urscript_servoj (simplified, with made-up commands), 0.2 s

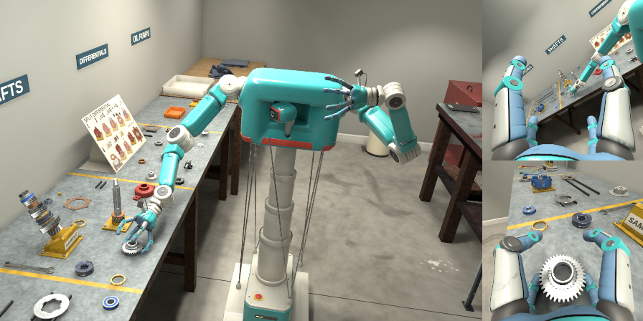R joints 34 40 -44 49 -27 -25 -127, 659 -509 50, 86 -32 -40, -51 -56 -65, 93, tips 0 -47 123, 48 0 123, 0 58 122, -59 0 121. L joints 54 41 -3 108 -66 71 -104, 418 116 565, 2 -99 -14, -99 -4 12, 126, tips 0 73 123, 73 0 123, 0 -73 123, -73 0 123. Torso joints 558. Base. Camera 1787 -7 957, -90 -10 -43, -14 99 6
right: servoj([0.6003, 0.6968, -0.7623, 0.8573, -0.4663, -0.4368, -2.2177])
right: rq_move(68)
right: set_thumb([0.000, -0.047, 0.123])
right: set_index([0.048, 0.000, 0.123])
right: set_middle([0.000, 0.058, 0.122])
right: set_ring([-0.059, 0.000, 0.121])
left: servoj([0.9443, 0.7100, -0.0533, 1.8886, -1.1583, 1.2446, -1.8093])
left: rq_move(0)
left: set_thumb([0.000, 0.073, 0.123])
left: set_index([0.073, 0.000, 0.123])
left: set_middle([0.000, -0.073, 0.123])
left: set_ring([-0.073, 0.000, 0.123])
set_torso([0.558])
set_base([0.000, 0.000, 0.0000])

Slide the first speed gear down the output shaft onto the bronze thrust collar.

right: servoj([0.5979, 0.7985, -0.8021, 1.0277, -0.3045, -0.5230, -2.3086])
right: rq_move(98)
right: set_thumb([0.000, -0.048, 0.123])
right: set_middle([0.000, 0.022, 0.118])
right: set_ring([-0.020, 0.000, 0.117])
left: servoj([0.9423, 0.7112, -0.0513, 1.8920, -1.1574, 1.2443, -1.8081])
set_base([0.000, 0.000, -0.0003])
